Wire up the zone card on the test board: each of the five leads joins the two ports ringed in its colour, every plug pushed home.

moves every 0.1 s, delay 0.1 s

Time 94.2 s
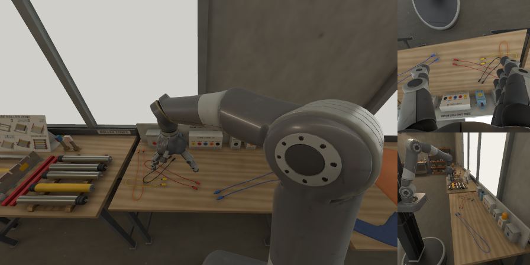C539 R473631354500600500402500522152t500408676i530590678m500590678r470590678e537532284

hold
Ri500503499r500503499
Ri500513494r500513494
Ri500520490r500520490
Ri500528483r500528483
Ri500522485r500522485
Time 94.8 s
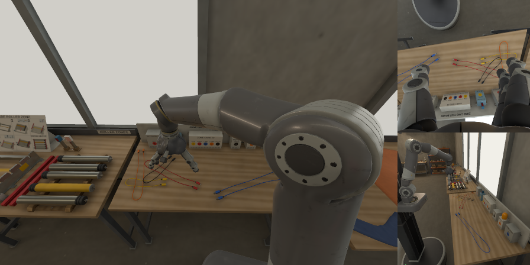C539 R473631354500600500402500522152t500408676i530605671m500590678r470605671e537532284

Ri500512491r500512491
Ri500506495r500506495
Ri500503497r500503497
Rt500501500m500499500
R500500498t500509500i500502498m500491500r500502498
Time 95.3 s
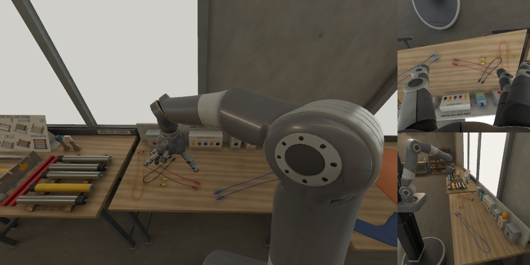C539 R473631354500600500402500522152t500407676i530622659m500590678r470622659e537532284

R499500494t500512500m500488500
R499500493t500511500m500489500
Rt500509499m500490499
Rt500507499m500489499
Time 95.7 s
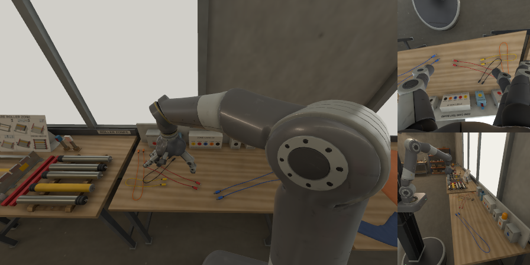C539 R473631352500600500402500522134t500419676i530622660m500577679r470622660e537532283

Rt500507499m500489499
Rt500507500m500488500
Rt500507500m500487500
Rt500508500m500487500
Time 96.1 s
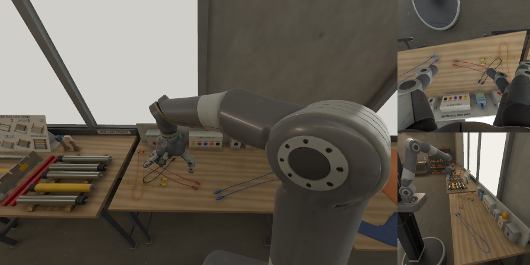C539 R473631352500600500402500522112t500427676i530622660m500563678r470622660e537532283

Rt500509500m500488500 B502500497
Rt500509500m500488497 B510500487
Rt500509500m500488492 B521499472
Rt500509500m500487487 B531499457
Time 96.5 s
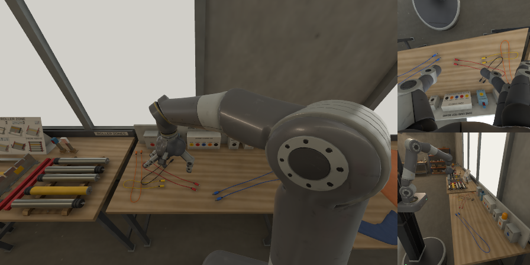C539 R473631352500600501402500522087t500436676i530622660m500547676r470622660e536532282

R503501504t500510500m500487486 B538498447
Rt500510500m500489490 B545498438
Rt500510498m500490495 B549497433
R501500502t500511491m500491498 B552497430
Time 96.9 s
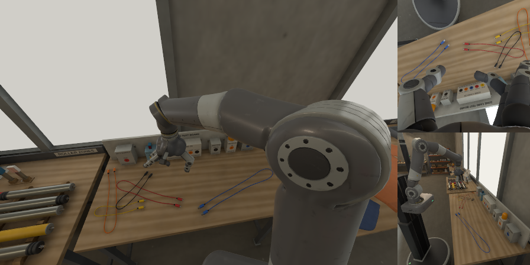C539 R473631352500600500402500522061t500447676i530622660m500531661r470622660e535532280

R502500502t500512487m500489500 B551497430
Rt500512484m500495500 B548497434
Rt500512489m500495500 B543497440
Rt500509494 B537498451
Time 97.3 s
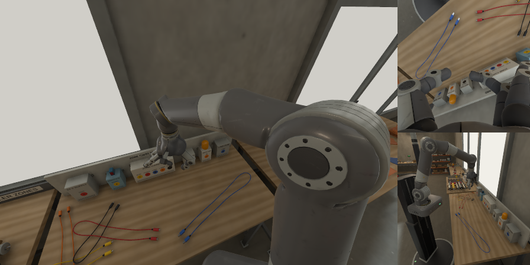C539 R473631352500600500402500522035t500463662i530622660m500522660r470622660e535532280

R499500498t500507498 B528499463
Rt500505500 B518499476
Rt500505501 B508499489
R498499497t500506501
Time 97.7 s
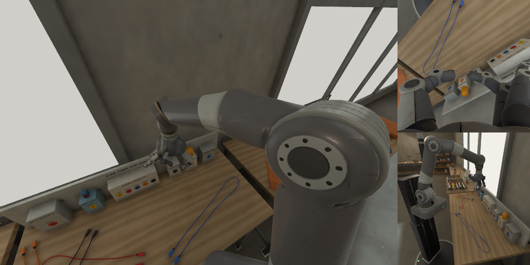C539 R473631352500600500402500522025t500471657i530622660m500519660r470622660e536532282

Rt500506500
Rt500505500
Rt500502499i500502498m500496498r500502498
Rt500502500i500503497m500499500r500503497
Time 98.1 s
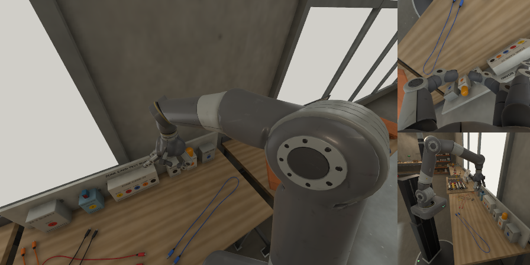C539 R473631352500600500402500522019t500477658i530622660m500519660r470622660e537532283

Rt500502498i500502498m500496498r500502498
Rt500501500i500505496m500502501r500505496
Rt500501500
Ri500503497m500502501r500503497
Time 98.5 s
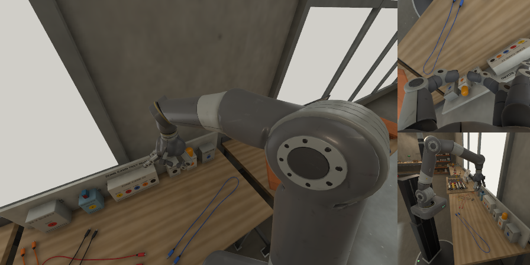C539 R473631352500600500402500522016t500478657i530623659m500517659r470623659e537532283

R500500499500499500500
R499505493500491500500
R499512486500482501500
R498519481500474501500
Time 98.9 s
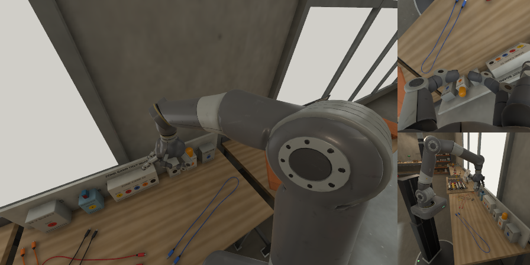C539 R472633350500600500401500512017t500479658i530625657m500519660r470625657e537532282

R498525477500468501500
R497528475500466501500
R497529474500465501500
R498530474500465501500
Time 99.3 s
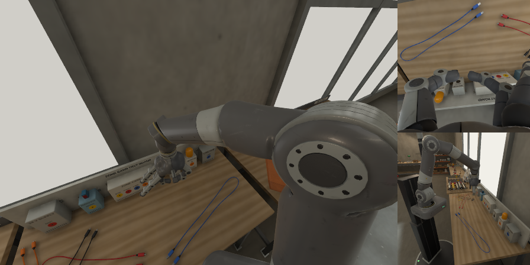C539 R471644340499600499407498464017t500479658i530625657m500519660r470625657e538531280

R498532474499466501500
R497533473499466501500
R497533473499465501500
R497532472499465501500
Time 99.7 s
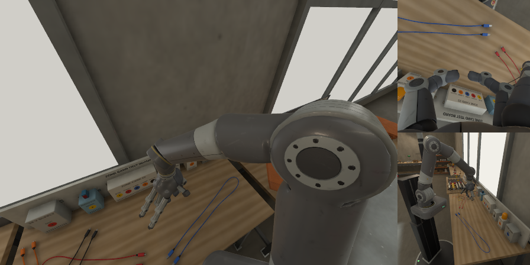C539 R470659328498600497439497421017t500479658i530625657m500519660r470625657e538532283

R497533472499466501500
R497533473499466501500
R497533474499466500500
R497533473499465500500
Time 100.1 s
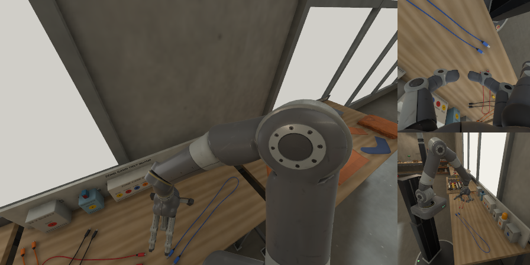C539 R469674316500600495489495401017t500479658i530625657m500519660r470625657e536536292

R498533473499465500500
R498533475499466500500
R497533476499466500500
R498532477499468500500
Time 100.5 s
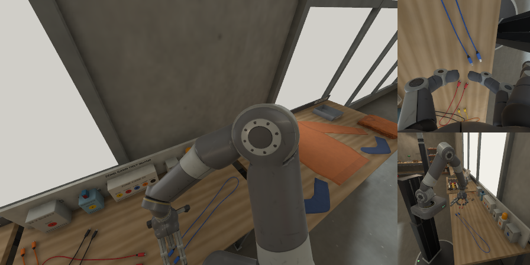C539 R468689304503600494542493409017t500479658i530625657m500519660r470625657e530543303

R498529479499471500500
R499525485500479500500
R500521490500488500500
R500512495500495500500
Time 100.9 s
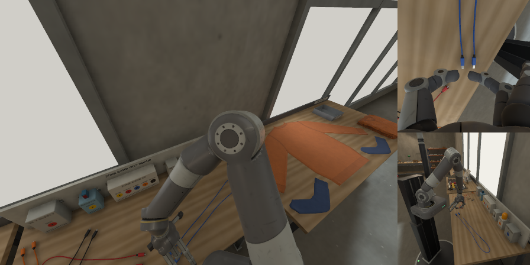C539 R467701296506600495573492432017t500479658i530625657m500519660r470625657e520551311

hold
R500500500500500500500
hold
R500501500
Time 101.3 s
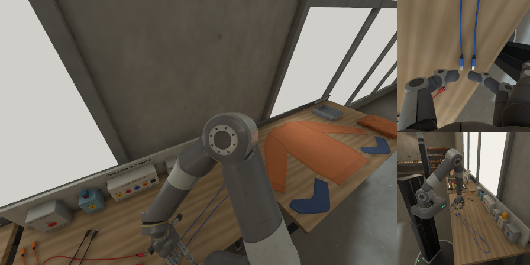C539 R467704295506600495575492434017t500479658i530625657m500519660r470625657e517553312

R500510500
R500521499
R499529499
R499531500500499500500
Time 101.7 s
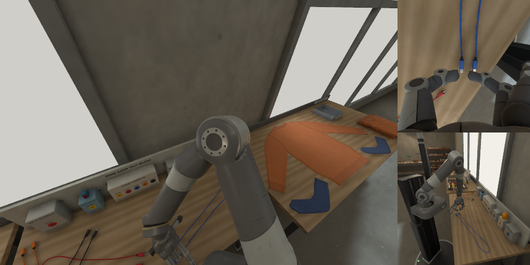C539 R467710295506600495575492434017t500479658i530625657m500519660r470625657e514556314

R500527500
R501520500
R500512500
R500507500
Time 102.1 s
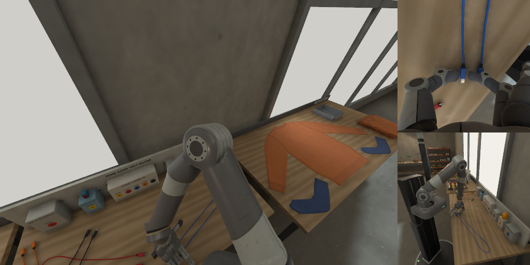C539 R467721295506600494576492435017t500479658i530625657m500519660r470625657e505564317

R500504500
hold
Rm500503502
Rm500503503
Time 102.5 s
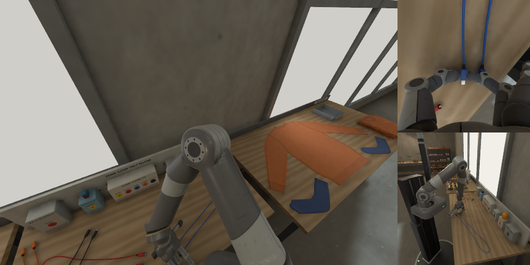C539 R466722295507600494576491435015t500479658i530625657m500517658r470625657e504566318

R499501501m500504503
R496499503m500504504
R495498505
R494497505m500502502
R494496505m500499499
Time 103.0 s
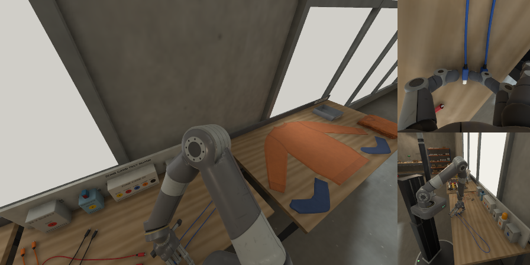C539 R465722296506600494576491435018t500479658i530625657m500520662r470625657e504566318

R494496506
R493498507
R493499506m500499499
R492500506
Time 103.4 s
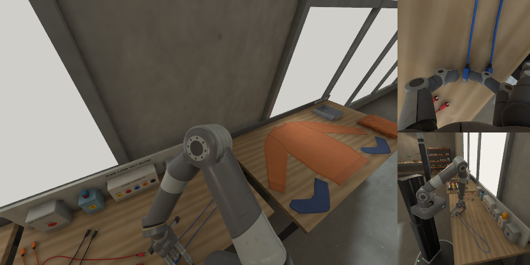C539 R462720299506600495576492435018t500479658i530625657m500520661r470625657e505566319

R493500506
R496494504
R499487501
R504479497
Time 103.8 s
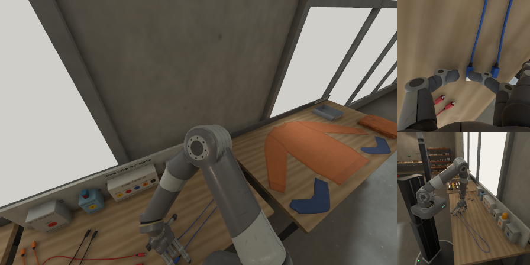C539 R459719301506600495576492435017t500479658i530625657m500519660r470625657e506567319

R507473494
R508470492
R508471492
R506482495
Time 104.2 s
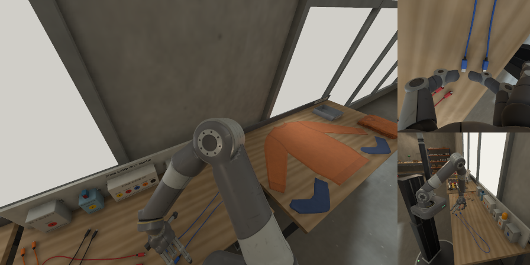C539 R462708299506600495576492435017t500479658i530625657m500519660r470625657e513558315

hold
hold
hold
R504512505500502500500
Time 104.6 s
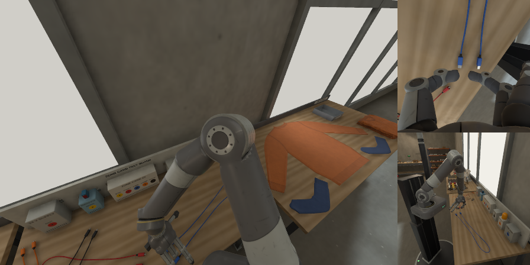C539 R463703298506600495576492435017t500479658i530625657m500519660r470625657e516555313

R507525510500504500500
R506533511500504500500
R505534508501503500500
R503527503
